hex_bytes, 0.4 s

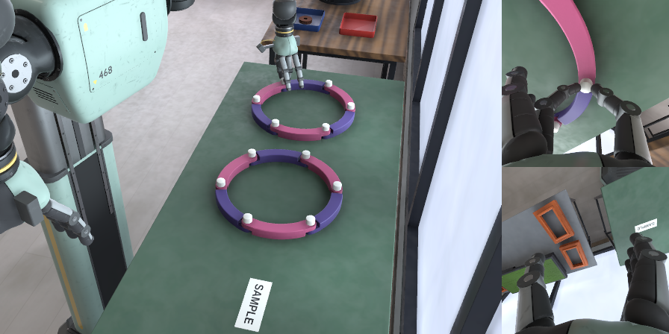R -265 494 429, 0 100 0, 52 0 85, 126, tips 0 -75 145, 23 74 147, 0 74 147, -23 74 147. L 115 883 1592, 3 100 -7, -36 8 93, 14, tips 0 18 144, 23 -89 139, 0 -14 146, -23 -88 140. Base. Camera 934, 0 62 78, 100 -1 0

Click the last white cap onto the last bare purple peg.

8008008008008008000008008008008008008008008008008008008008137F580A800800800FFF800800800800800800800800800800800800800800800
